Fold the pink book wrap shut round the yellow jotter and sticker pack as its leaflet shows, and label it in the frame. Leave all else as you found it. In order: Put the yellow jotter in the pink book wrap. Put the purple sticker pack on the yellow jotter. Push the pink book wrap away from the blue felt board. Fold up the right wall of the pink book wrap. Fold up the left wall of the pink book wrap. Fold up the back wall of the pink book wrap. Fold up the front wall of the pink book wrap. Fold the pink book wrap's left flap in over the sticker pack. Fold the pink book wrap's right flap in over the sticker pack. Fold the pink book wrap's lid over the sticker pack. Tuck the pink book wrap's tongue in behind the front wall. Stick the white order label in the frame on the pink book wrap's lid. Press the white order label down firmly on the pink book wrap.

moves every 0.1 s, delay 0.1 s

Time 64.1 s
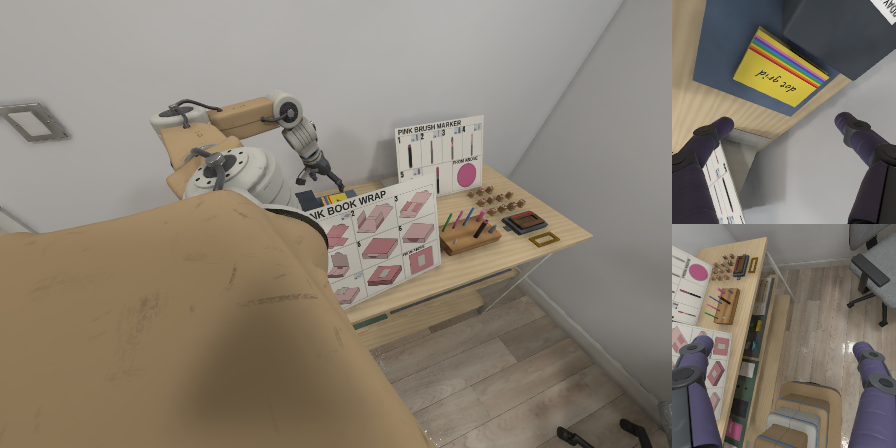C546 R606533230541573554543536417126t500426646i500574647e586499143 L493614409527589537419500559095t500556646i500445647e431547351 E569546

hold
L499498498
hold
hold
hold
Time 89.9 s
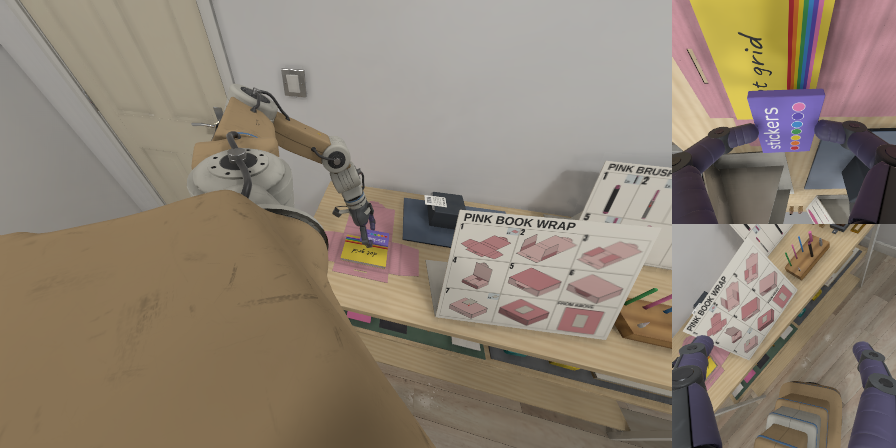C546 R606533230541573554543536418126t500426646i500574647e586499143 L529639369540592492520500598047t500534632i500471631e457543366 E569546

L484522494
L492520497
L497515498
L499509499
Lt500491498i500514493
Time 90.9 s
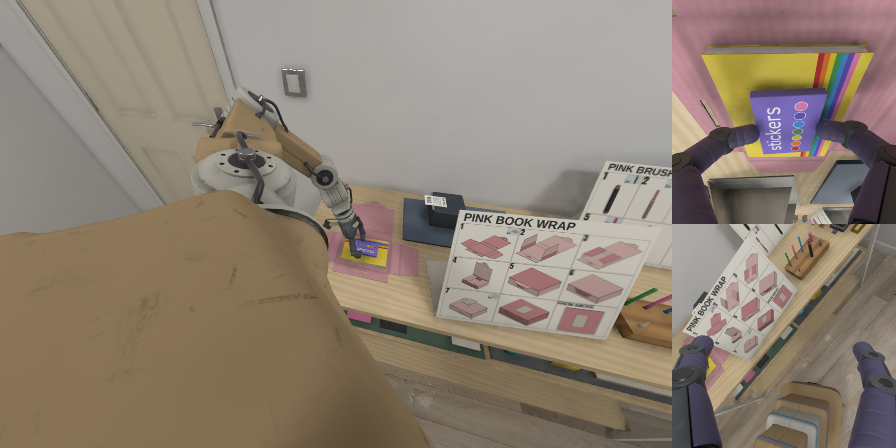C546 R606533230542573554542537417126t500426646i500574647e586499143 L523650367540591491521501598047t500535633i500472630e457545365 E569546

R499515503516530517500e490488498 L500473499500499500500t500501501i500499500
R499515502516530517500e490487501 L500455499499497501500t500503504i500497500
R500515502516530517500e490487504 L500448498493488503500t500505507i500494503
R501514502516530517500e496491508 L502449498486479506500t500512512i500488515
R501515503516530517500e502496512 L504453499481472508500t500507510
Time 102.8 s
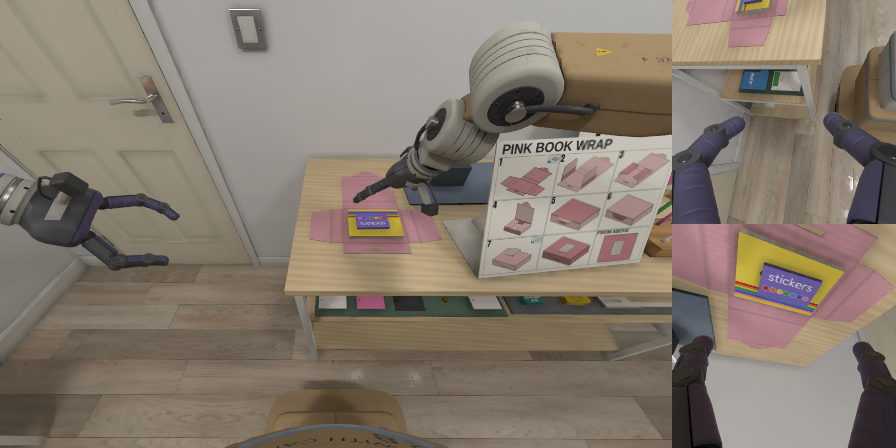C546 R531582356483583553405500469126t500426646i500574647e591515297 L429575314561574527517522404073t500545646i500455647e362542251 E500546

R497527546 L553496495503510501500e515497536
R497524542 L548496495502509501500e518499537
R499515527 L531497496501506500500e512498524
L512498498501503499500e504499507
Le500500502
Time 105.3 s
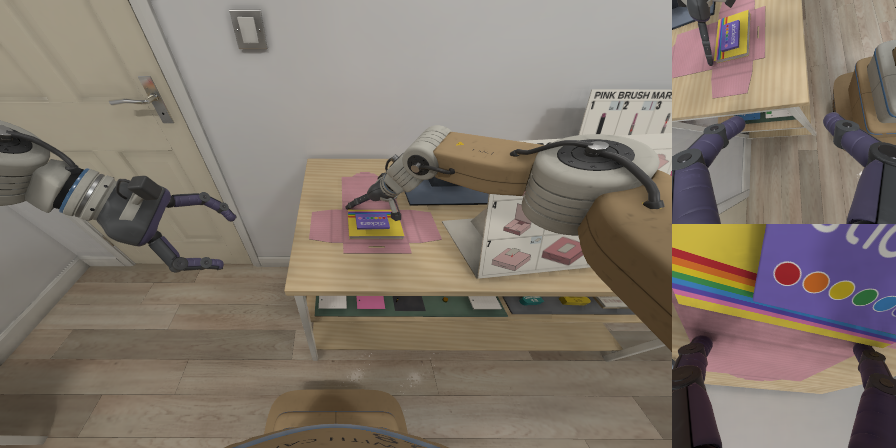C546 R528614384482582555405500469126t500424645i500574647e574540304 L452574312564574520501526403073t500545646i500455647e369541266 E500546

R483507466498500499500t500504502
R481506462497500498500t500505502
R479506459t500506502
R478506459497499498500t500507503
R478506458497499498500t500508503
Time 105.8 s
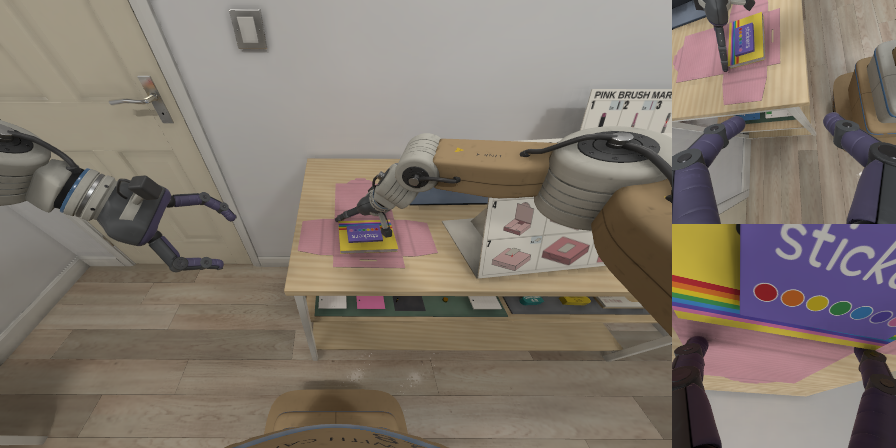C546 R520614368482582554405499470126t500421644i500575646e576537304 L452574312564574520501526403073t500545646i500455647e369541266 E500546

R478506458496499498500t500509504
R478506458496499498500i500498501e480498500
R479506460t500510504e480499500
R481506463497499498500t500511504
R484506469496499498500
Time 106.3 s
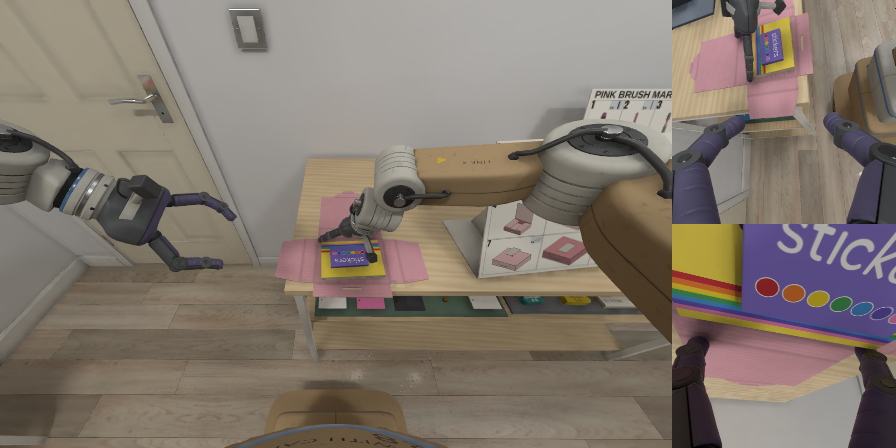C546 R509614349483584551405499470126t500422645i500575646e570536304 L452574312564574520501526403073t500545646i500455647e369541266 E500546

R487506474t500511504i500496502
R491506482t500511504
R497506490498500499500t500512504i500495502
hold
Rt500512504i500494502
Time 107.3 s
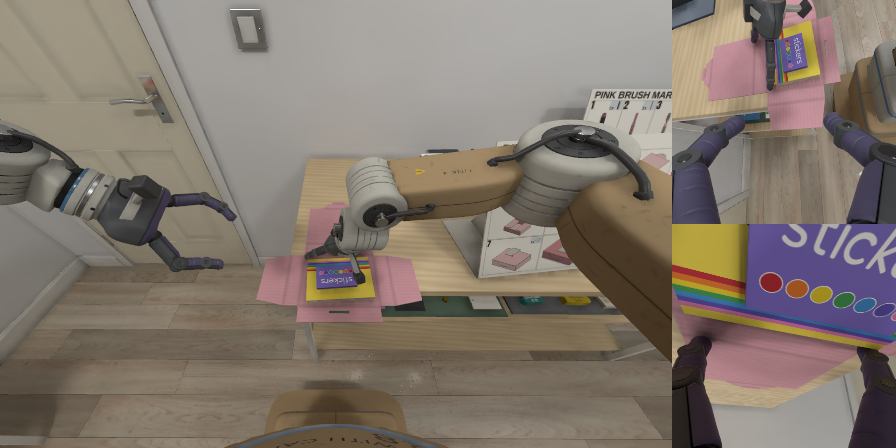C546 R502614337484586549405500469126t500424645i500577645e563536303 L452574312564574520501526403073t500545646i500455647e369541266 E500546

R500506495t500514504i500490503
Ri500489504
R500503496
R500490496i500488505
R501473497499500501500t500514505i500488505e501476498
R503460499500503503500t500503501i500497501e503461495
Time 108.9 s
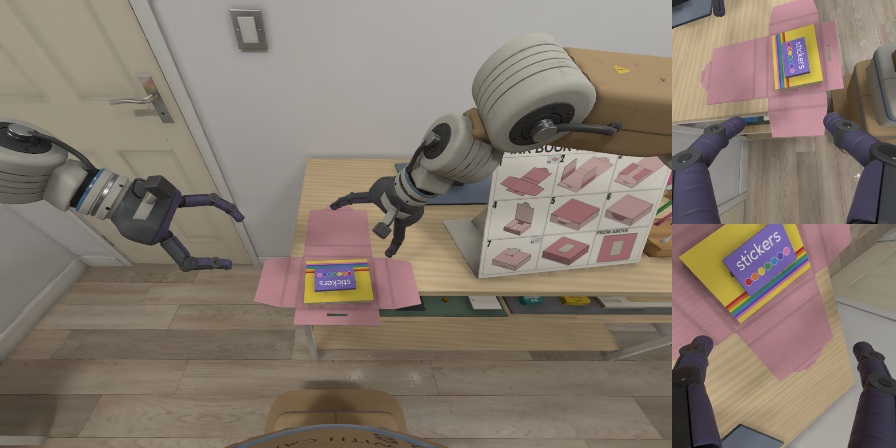C546 R516584328460588527428452550126t500425646i500574647e594519298 L458575313564575518500523403073t500545646i500455647e371541269 E500546

R521494488482527521500 L552511508492500503500e540489542
R520497486482527522500 L551511507492499503500e545496539
R521500487483526521500 L550511507492499502500e547500535
R527507487486523519500 L550512507493500502500
R533514487491519516500 L549513507494500502500
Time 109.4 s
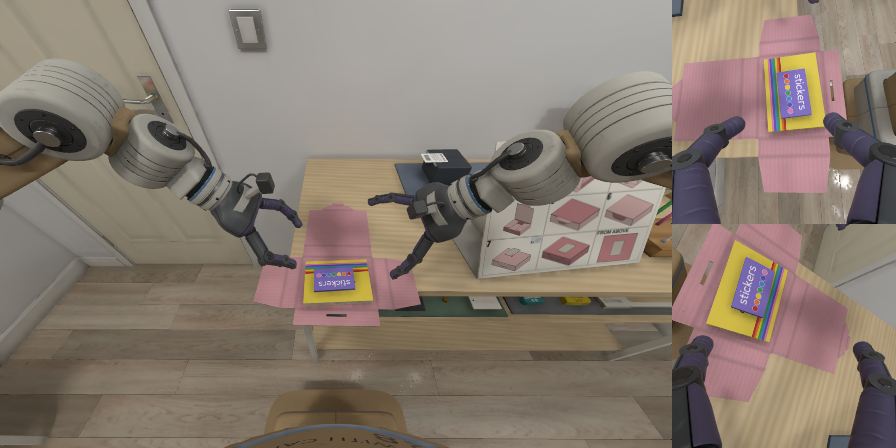C546 R526582321441577525481456588126t500425646i500574647e616530288 L484582318560580506500507400073t500545646i500455647e392538291 E500546

R540521487498512511500 L548516505495499501500
R543525490505505505500 L545519503497499500500
R544527491508502502500 L542523501498499500500
R541526492509500500500 L540525500
R527516494506500500500 L538526499
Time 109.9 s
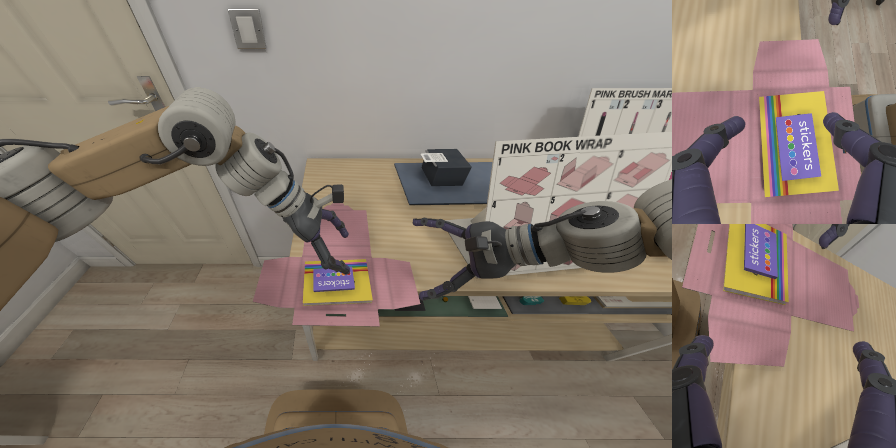C546 R547594317436567536501453588126t500425646i500574647e637543264 L507592320558581499500499400073t500545646i500455647e415541301 E500546

L538526499
L537526499
L535524499e537520498
L523515499e525517497
hold
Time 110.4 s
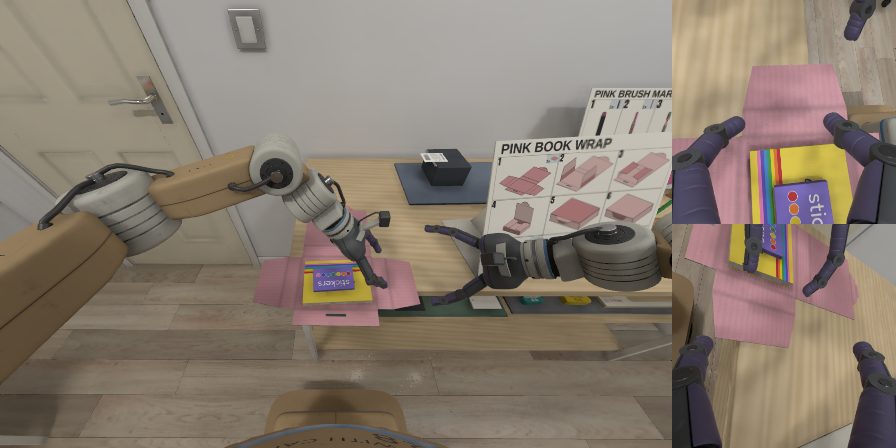C546 R552597316436566539501450586126t500425646i500574647e640544255 L527606320558581499500499400073t500545646i500455647e434549302 E500546

hold
hold
L499499499
hold
L498499499
R498498499
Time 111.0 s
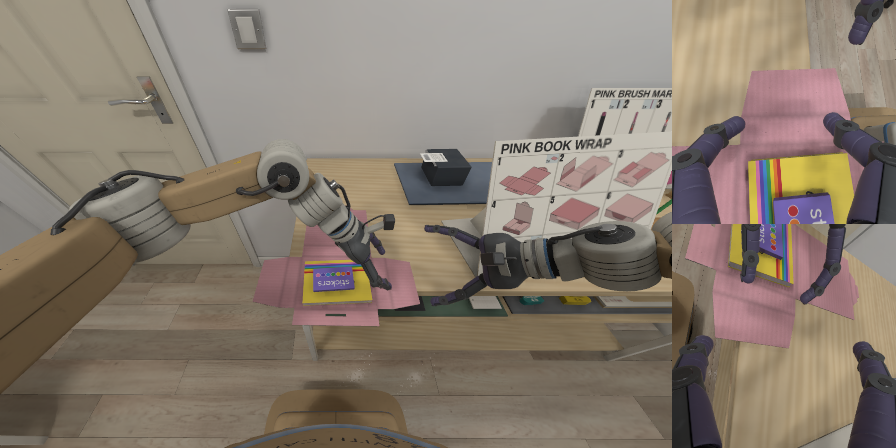C546 R552597316436566539501450586126t500425646i500574647e640544255 L527607320559581500500500400073t500545646i500455647e436551302 E500546

R497498499
hold
hold
hold
R493501508499500500500 L484493492506501499500
R487503517497500500500 L469488485511501498500
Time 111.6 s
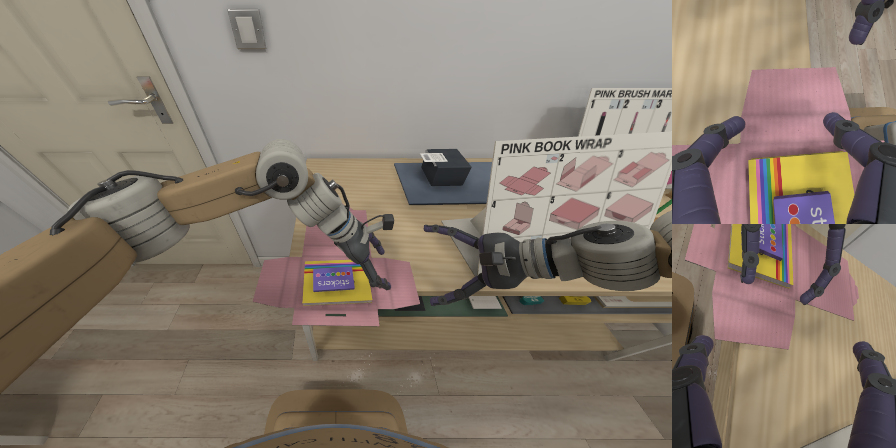C546 R551597316436566539501450586126t500425646i500574647e640544256 L527607320559581500500500400073t500545646i500455647e436551302 E500546

R484504521496500500500 L461486482514501497500
R485504520496500499500 L462488481514501498500
R486506518497500499500 L462491481514500499500
R488507515498501500500 L462497481513500499500
R490509511498501500500 L461502482514501500500
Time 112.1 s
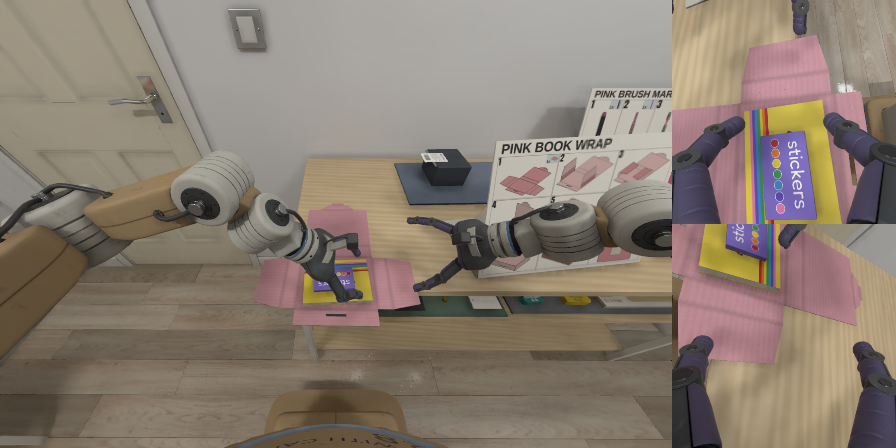C546 R545600326436568534500455589126t500425646i500574647e634547269 L510601312561577518500523403073t500545646i500455647e415554299 E500546

R492510508 L463506484513501500500
R495511503 L474515491509500500500
R498511500500500500500 L486522499504500500500
R499507499 L494517505
L498506507
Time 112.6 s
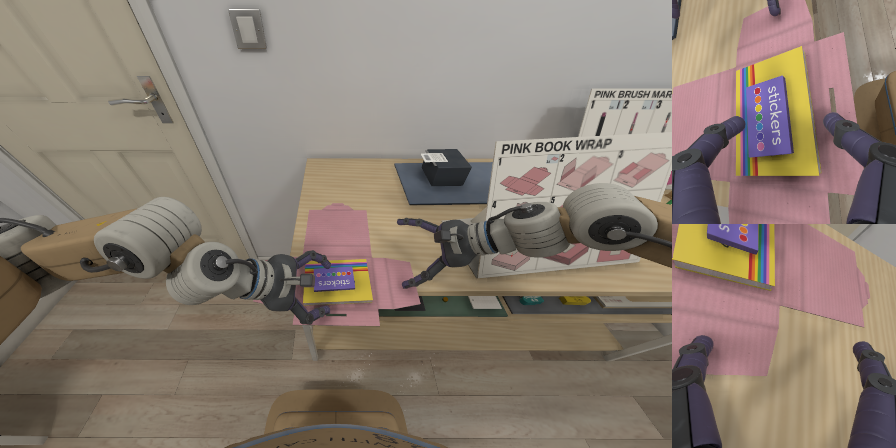C546 R542605330435569533501457590126t500425646i500574647e631550274 L495607307562572532500540408073t500545646i500455647e399562291 E500546

L500499508e498496501
L500499508e499497501
Rt500499500 L500499508501500500500
L499499507
hold
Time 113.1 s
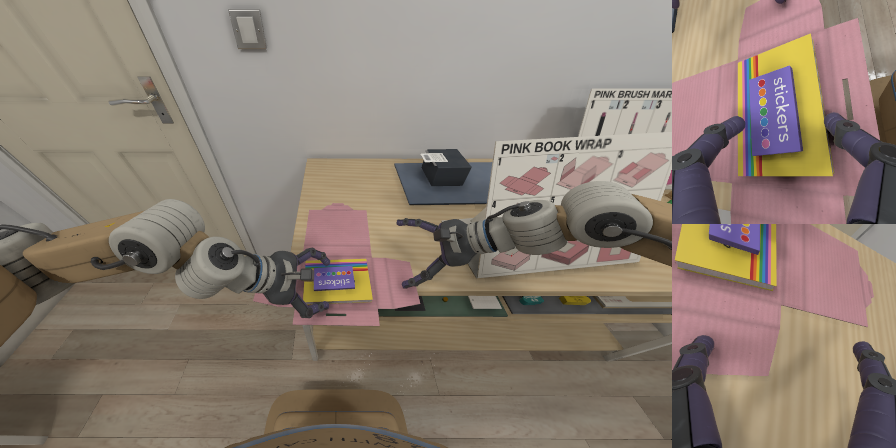C546 R542606330435570531501459591126t500426646i500574647e630550274 L495609312562572531499540409074t500546646i500455647e398563290 E500546

L500498500
Rt500498499 L501491494t500499501
L504483489500500500500t500498501
L512476494496500500500t500499500
R500502498 L522476503491500501500
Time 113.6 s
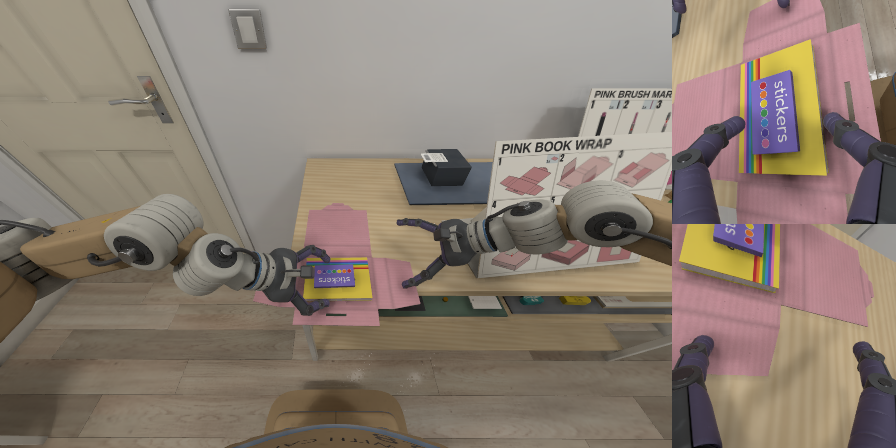C546 R542606330435570531501460591126t500426646i500574647e630550274 L496605311562572532500541409073t500545646i500455647e399560292 E500546

R502492498 L533487511485500502500
R506482497t500498499 L540499515482500502500
R511478487505500500500 L543505517480499502500
R516482473506500500500t500501500 L542507516481499502500
R519487464507500500500 L541511511485500501500
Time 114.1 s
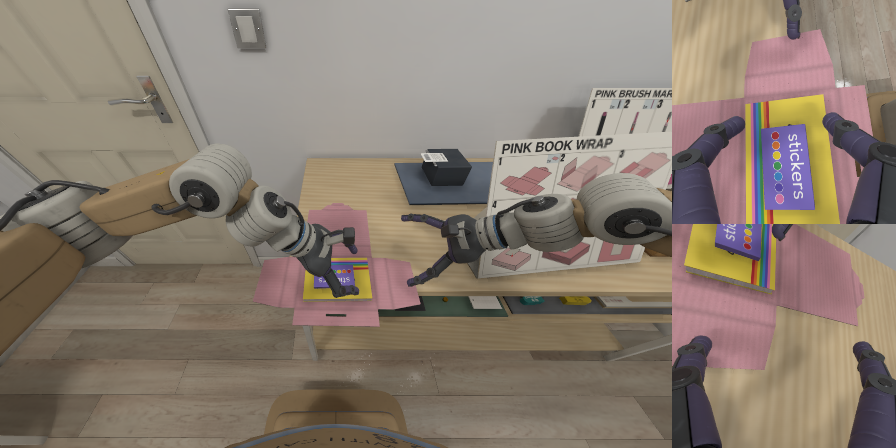C546 R543602329436569533501458591126t500424645i500574647e632548271 L510601315560579515499519402073t500544646i500455647e419553300 E500546

R519491464506500500500 L536513506492500500500
R511494477 L522508502
R503497491 L507503500500499500500
hold
hold
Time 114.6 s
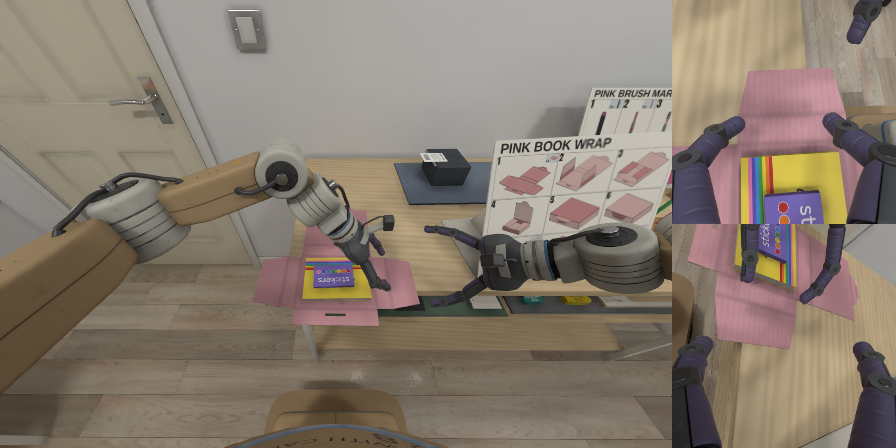C546 R551597315436566539501450586126t500426646i500574647e640545255 L527606319558581499499500400073t500544646i500455647e436552302 E500546

R499517499503500500500 L498510500
R498534498507500500500 L498520499e498509498
R494537501507500500500 L497521499
R488527505505500500500e493515512 L496514499
R482514510503500500500 L496507499
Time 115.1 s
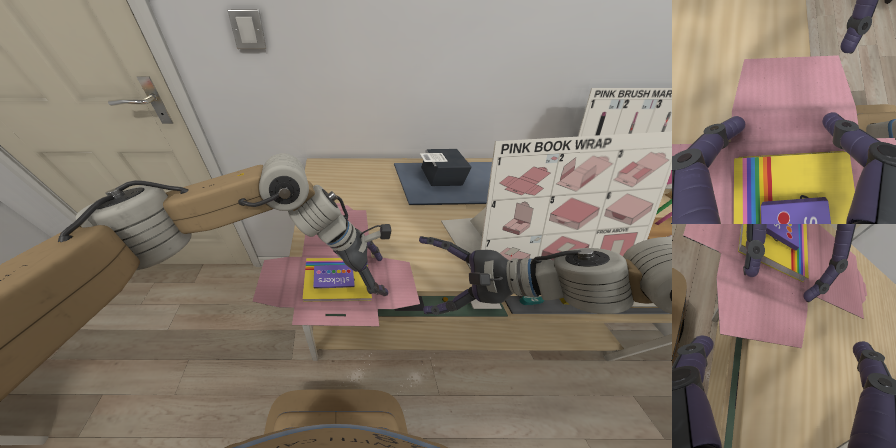C546 R550608316436563543501444583126t500426646i500574647e640550255 L526613319558581500500500400073t500544646i500455647e435555301 E500546

R479502512
R486488508499500500500 Lt500501500
R494477504498501499500
R494473502496500500500t500501501
R490473502494500500500
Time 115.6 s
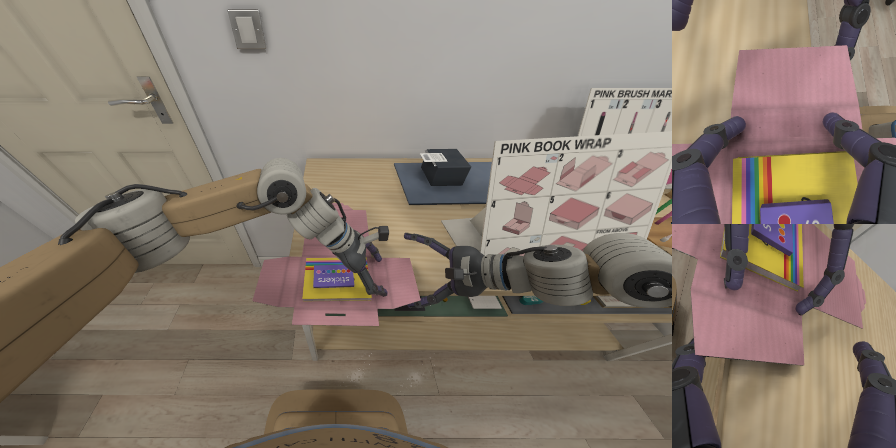C546 R543607320436563544501444583126t500424645i500574647e636552263 L526613320559580500500501400072t500545646i500456646e434556301 E500546

R485477503493500500500t500502502
R480481502493500500500t500502501 Lt500501501
R476488502493500500500
R476493502494501500500
R491499500498501500500t500502501
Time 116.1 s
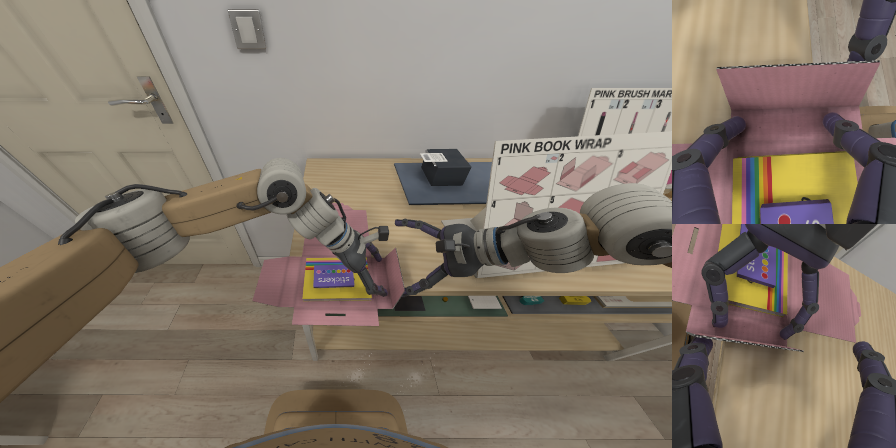C546 R537598321435567537500452588126t500425646i500574647e631547274 L526613320560580500500501400072t500545646i500456646e434556301 E500546

R510502498503500500500
R521505496505500500500 L497506498
R520506497505500500500t500501500 L496503498
R511509498 L490488499
R501512499t500499500 L481473499500500502500
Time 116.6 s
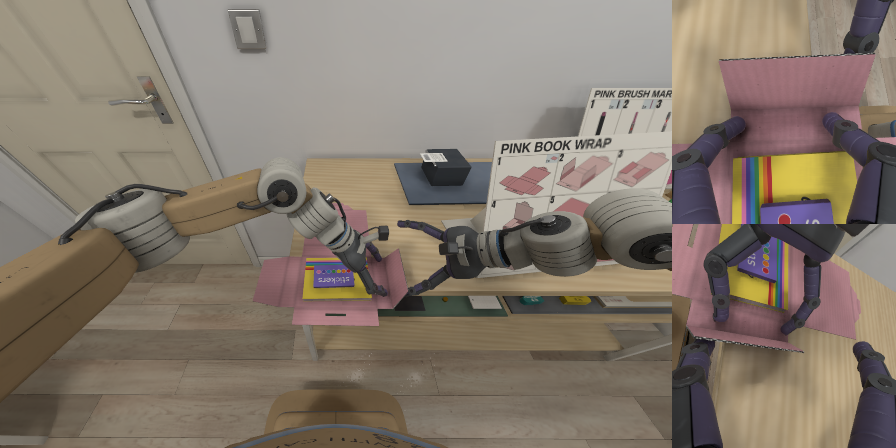C546 R539599321435566538501450587126t500427647i500574647e633548269 L526613320559580500499500400072t500544646i500456647e434556301 E500546

R496514499t500498499e498505502 L468469497500500504500
R495514498 L455478495500500507500
R494511497502501500500 L448489494500500509500e470483500
R491508497503501500500 L447496495500500509500e467480498
R488506498504500500500 L449504497499500507500e466488495
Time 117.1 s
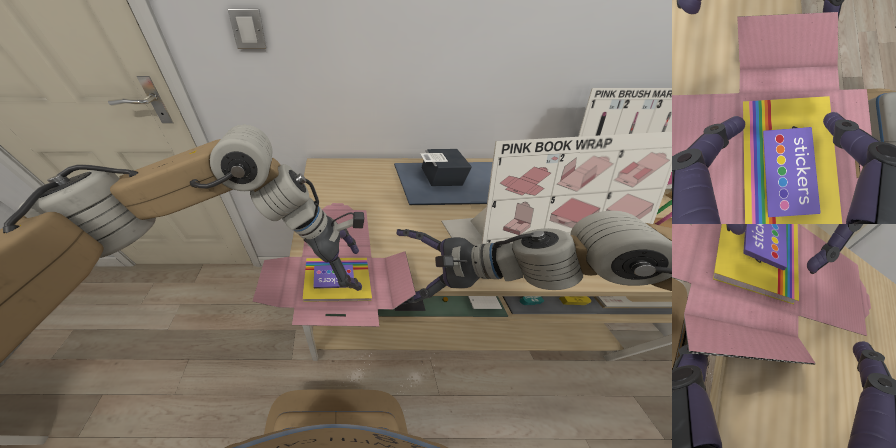C546 R539606321436566539500450586126t500425646i500574647e633551269 L512604318554584500500501400074t500545647i500455647e422549301 E500546

R488506498504500500500 L455510498e466499492
R488503498503500500500 L469514499e477508493
R488501497503500500500 L482514499e487509495
R489499498503500500500 L492513499
R489498498 L495512498
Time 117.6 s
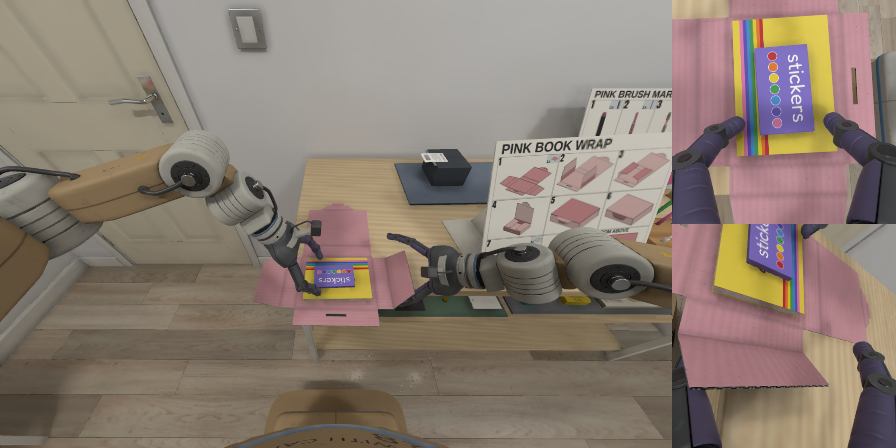C546 R533609320436563543501444583126t500425646i500574647e631556271 L490609318547588500500500400074t500545647i500455647e408548298 E500546

R492491500499500500500 L496510498t500499499
R495483502495500500500
R492481503492500500500t500502501
R488483504490501500500
R483488504490501500500
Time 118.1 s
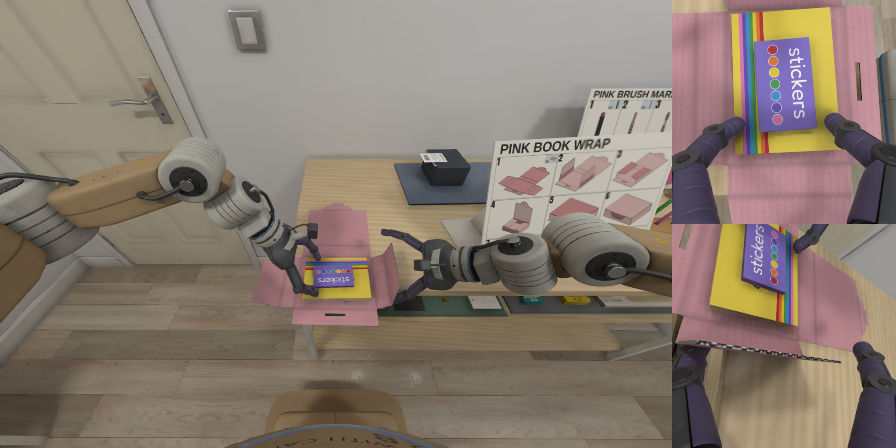C546 R530606321435564541500446584126t500424645i500574647e627553277 L489610318548588500500501400074t500546645i500456646e407549298 E500546

R484493503492500500500 Lt500498501
R501495501497500500500
R521495498502501500500t500504502 Lt500497501
R533494496504501501500 Li500499502
R534490497503501501500t500501501 L497507498500500502500
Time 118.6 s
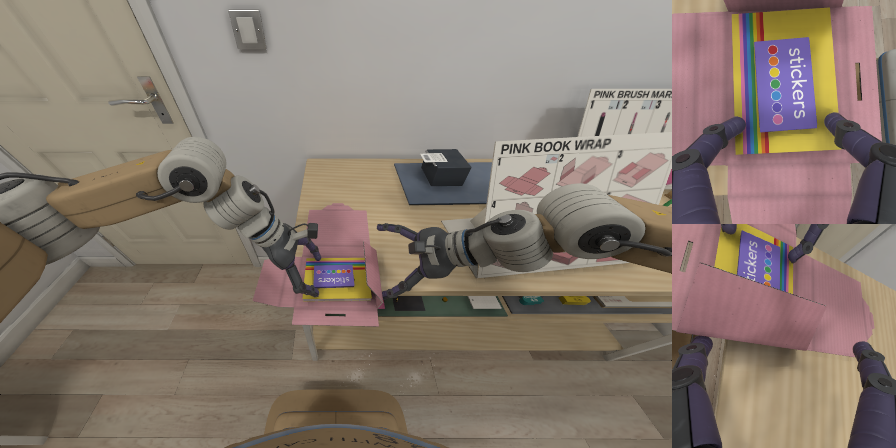C546 R530602322436568535500455589126t500426646i500574647e626550279 L490610318548588500500500400074t500546646i500456646e407549298 E500546

R528477497499500500500t500499499 L498498498
R519463497494500500500 L500488498t500497501
R513454498490500500500t500499499e502470499 L503477499t500499500e506481504
R510453497488500500500 L505473499t500501500i500501500e506475504
R505469497492500499500 L503482498i500501499e503482502
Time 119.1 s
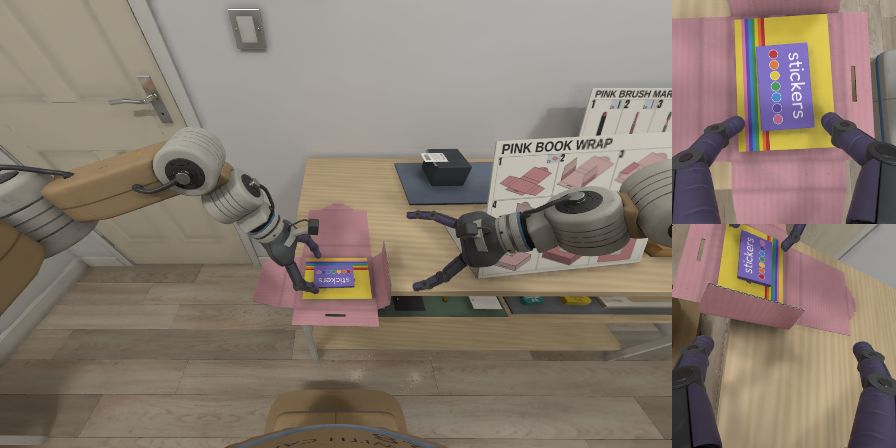C546 R543589320435569532501459591126t500426646i500574647e634541269 L490606318547588500500500400072t500543647i500455648e408546298 E500546

R501486498
hold
L499498499
R495499498499500500500t500505500i500494500 L497496499501500499500t500507500i500494500
R477501499494500499500t500512500i500488500 L487484500508501495500t500519500i500482500
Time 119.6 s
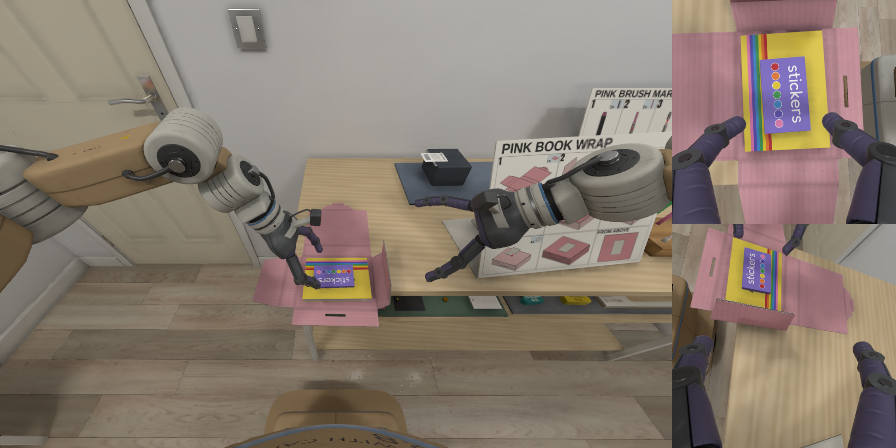C546 R544581320436572527501465594126t500426646i500574647e634536270 L491601318547588500500500400072t500544646i500456647e409541299 E500546

R458503500489500498500t500512500 L475471501515502491500t500529500i500471500
R446504500486500497500t500510499i500490499 L467466502518503489500t500521500
R445504499486501497500t500507500i500490500e451491545 L465468501519503488500t500511499
R447505499486501497500t500505500i500489500e448495541 L462480499518502490500t500505499
R447506499488501498500t500505500i500489500e443513537 L457493496516502493500t500503499
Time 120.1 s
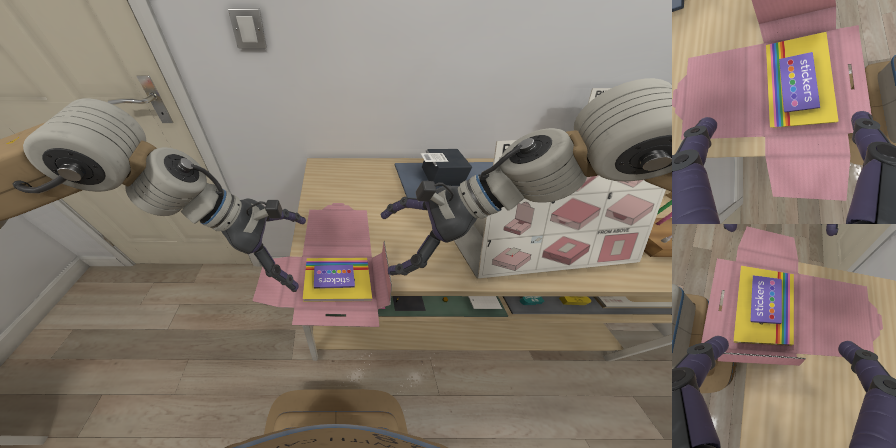C546 R525583320438578513500483599101t500441646i500558647e617534288 L480589319559578519498525403126t500572647i500427647e389541288 E500546

R450511499490501498500t500506500i500489500e443525530 L457509495513502496500
R452516499493501499500t500507500i500496500e449523521 L459518495510501498500
R456521500t500508500i500496500 L460523494508500499500
R459525500t500502500i500499500 L463523493508500500500
R462525500t500505500i500484498 L477514496
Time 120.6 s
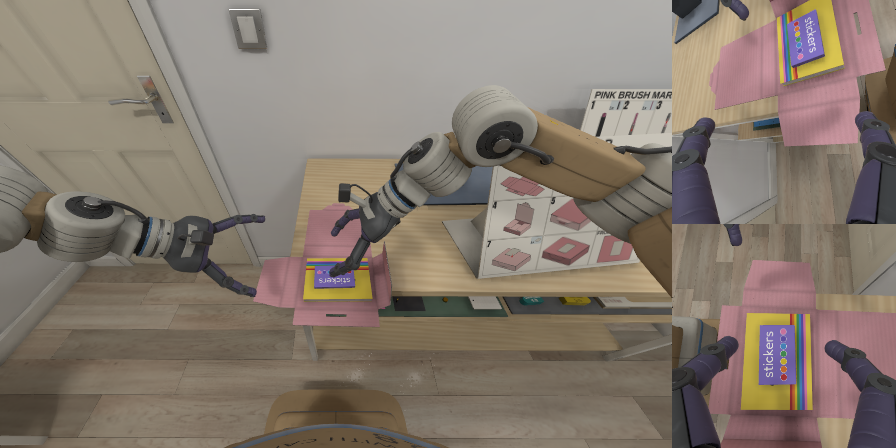C546 R499591319441581500501500600080t500450646i500547647e590542302 L458593317565568535499546411126t500575646i500426647e368547263 E500546

R462527500t500501500i500498500 L492505498502500500500
R462527501t500503500i500501500
R465524501t500507500i500492500e463519499
R478514500t500520498i500472494e476515498
R492505500t500504500i500496500
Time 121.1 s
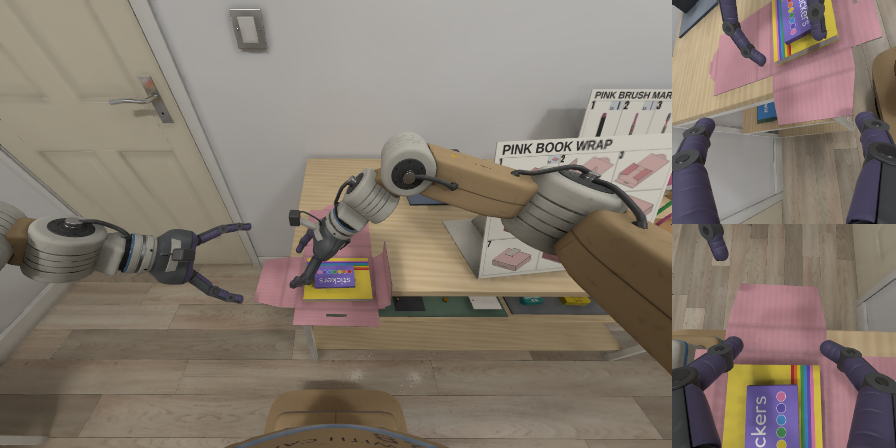C546 R479605320441581500501500600070t500455646i500541647e571550303 L452597317565566538499550413126t500575646i500426647e365548255 E500546

Rt500494500i500512501
hold
R501499499500500500500
Rt500498500
hold
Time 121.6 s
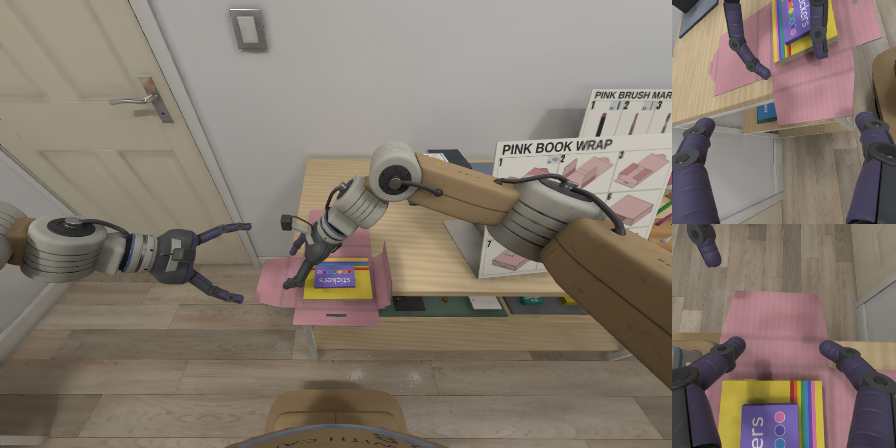C546 R477607320441581501501499600070t500455646i500542647e569552303 L452597317565566538499550413126t500575646i500426647e365548255 E500546

L502498499
hold
hold
L501499499
hold
R501504499 L501509499502500500500
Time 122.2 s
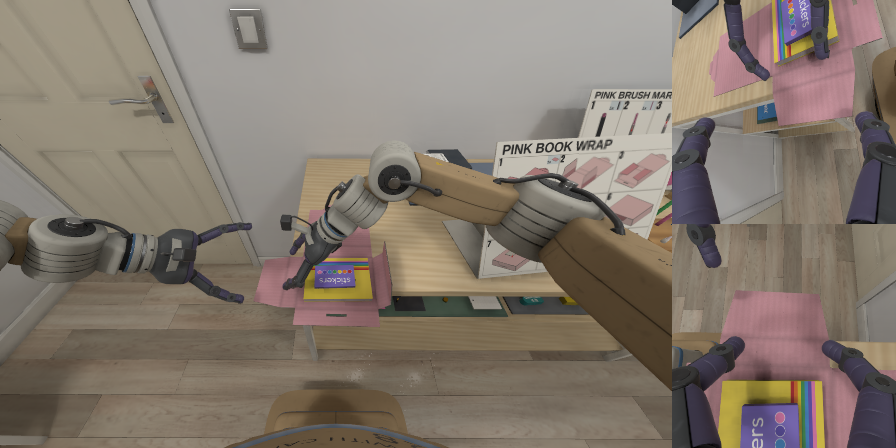C546 R477607320441581501501499600072t500455646i500544647e569552303 L453597317565566538499550413126t500575646i500426647e365548256 E500546

R501515498500501500500 L500526498505500500500
R502520498 L503535499506500500500
R503518498 L508532502506500500500
R503510499 L515520506504500500500
R503506499 L521508510
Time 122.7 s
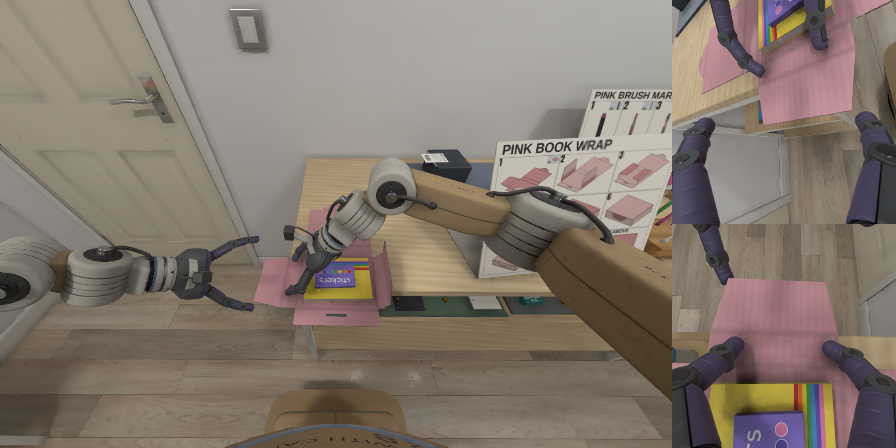C546 R477613320441581502502499600072t500455646i500544647e570556302 L455610318565563542499556417126t500575646i500426647e365554255 E500546

L518494510
Ri500501500 L510481506499500500500
L506474503497500500500t500498501e502486512
L508472502495500500500
R503505498 L513474502494500500500
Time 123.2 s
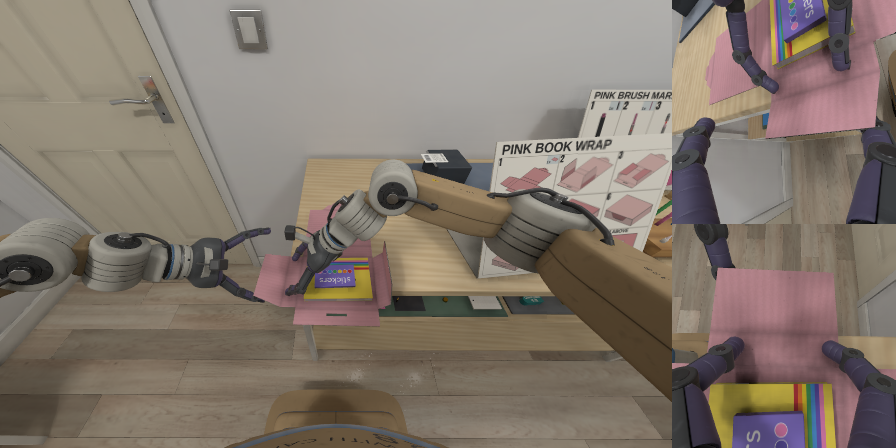C546 R477613320440580502502499600072t500455646i500544646e570557302 L461605322565564541499555416126t500576646i500426647e369555262 E500546

L518479502493500501500t500498501
Ri500502501 L522485501493500501500
L526491501493500500500
hold
L498501499500499500500
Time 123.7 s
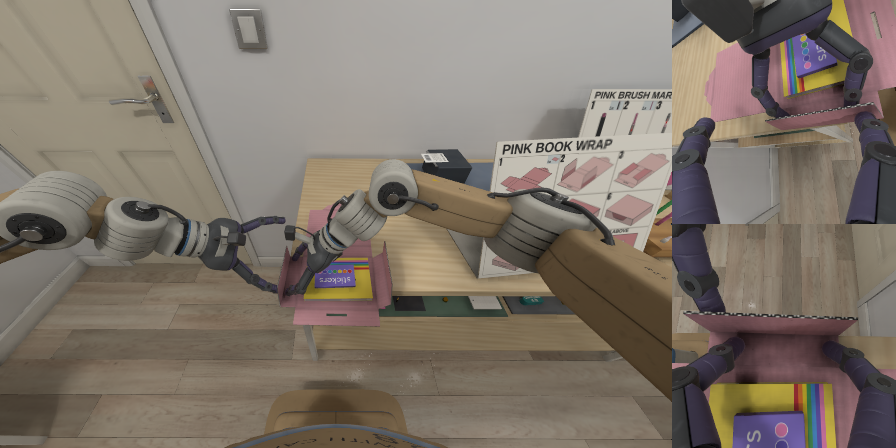C546 R477613320440580502502499600072t500455646i500544646e570557302 L471597322565568533498545411126t500575646i500426647e376550274 E500546

L483504498504499500500
L478505497505500500500
R506496499t500500501 L484507498504500500500
R513479498 L495511499
R524468497500500498500 L502513499501500500500t500501500
